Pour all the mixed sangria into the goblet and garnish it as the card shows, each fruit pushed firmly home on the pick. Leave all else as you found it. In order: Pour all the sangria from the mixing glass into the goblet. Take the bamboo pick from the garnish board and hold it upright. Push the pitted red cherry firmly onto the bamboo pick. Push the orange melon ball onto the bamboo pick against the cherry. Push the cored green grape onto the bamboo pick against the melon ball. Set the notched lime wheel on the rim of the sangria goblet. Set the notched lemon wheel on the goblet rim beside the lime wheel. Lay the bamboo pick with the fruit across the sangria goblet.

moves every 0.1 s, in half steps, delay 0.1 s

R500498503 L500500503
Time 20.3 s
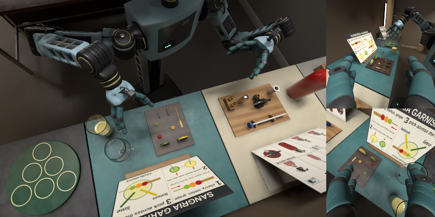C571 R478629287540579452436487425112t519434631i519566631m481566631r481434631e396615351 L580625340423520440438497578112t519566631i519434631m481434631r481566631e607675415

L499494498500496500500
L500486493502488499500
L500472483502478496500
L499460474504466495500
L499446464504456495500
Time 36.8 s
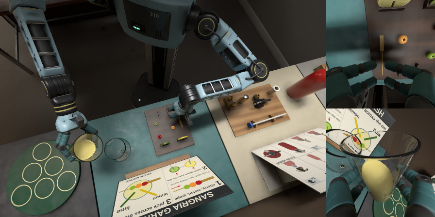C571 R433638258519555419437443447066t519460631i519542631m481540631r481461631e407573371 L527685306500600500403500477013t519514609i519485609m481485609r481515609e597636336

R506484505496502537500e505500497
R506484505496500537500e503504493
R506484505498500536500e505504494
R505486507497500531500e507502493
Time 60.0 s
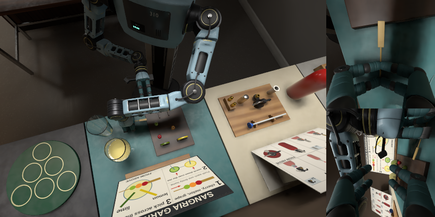C571 R485668318520500402500600500037t519474632i519527631m481526631r481474631e409678411 L463699297510599501514500401000t519505608i519495608m481495608r481505608e531639314

Lt500498499m500503498r500497498
Li500504498m500504498r500496498
Lm500505497r500496497
Lt500497498i500505497r500495496
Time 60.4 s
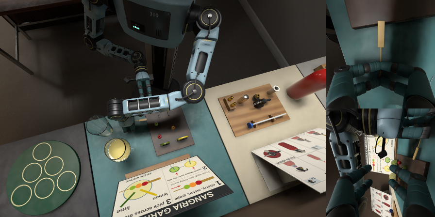C571 R485668318520500402500600500037t519474632i519527631m481526631r481474631e409678411 L463699297510599501513500401000t519505608i519495608m481495608r481505608e531638314

L501496502m500506496r500494496
L501490502t500496497i500506496m500506495r500494495
L498480501
L498470501
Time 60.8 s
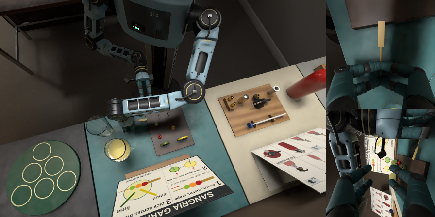C571 R485668318520500402500600500037t519474632i519527631m481526631r481474631e409678411 L463698297510599501514500401000t519505608i519495608m481495608r481505608e531638314

L497460502
L498450501
L498436501501500502500
L500420500501500504500
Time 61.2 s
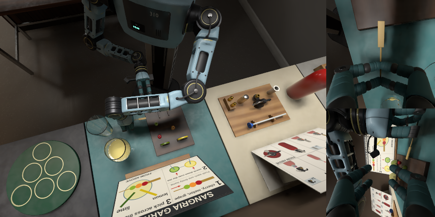C571 R485668318520500402500600500037t519474632i519527631m481526631r481474631e409678411 L462691297510599501514500401000t519505608i519495608m481495608r481505608e532635313

L502408503499498508500
R502498499 L504402502498496514500
R500498486 L505408504498496514500
R498498472 L506422501499496513500
